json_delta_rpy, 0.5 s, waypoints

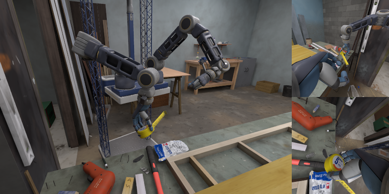R 680 -267 126, 44 21 -88, -74 -47 -48, 50, tips 19 11 106, 17 77 105, 0 70 108, -11 59 104. L 616 53 247, -61 -54 -59, -62 78 -7, 11, tips 14 -23 91, 14 -56 92, 6 -37 62, -8 -34 55. Camera 1097 -535 452, -79 51 -34, 55 84 0

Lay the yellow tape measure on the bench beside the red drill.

{"right": {"position": {"x": 16.6, "y": -88.3, "z": -29.8}, "rotation": {"roll": -11.1, "pitch": 18.3, "yaw": -0.5}, "grip": 0.43, "thumb": {"thumb_x": -1.6, "thumb_y": 15.7, "thumb_z": -1.9}, "index": {"index_x": 1.0, "index_y": -5.5, "index_z": 0.6}, "middle": {"middle_x": 1.6, "middle_y": -6.7, "middle_z": -0.1}, "ring": {"ring_x": 0.5, "ring_y": -6.0, "ring_z": -1.5}}, "left": {"position": {"x": -0.4, "y": 0.4, "z": 0.3}, "rotation": {"roll": 0.0, "pitch": 0.1, "yaw": -0.1}, "thumb": {"thumb_x": 0.0, "thumb_y": 0.2, "thumb_z": 0.0}, "index": {"index_x": -0.6, "index_y": 0.0, "index_z": -0.1}, "middle": {"middle_x": 0.0, "middle_y": 0.0, "middle_z": 0.1}, "ring": {"ring_x": 0.0, "ring_y": 0.0, "ring_z": 0.1}}}
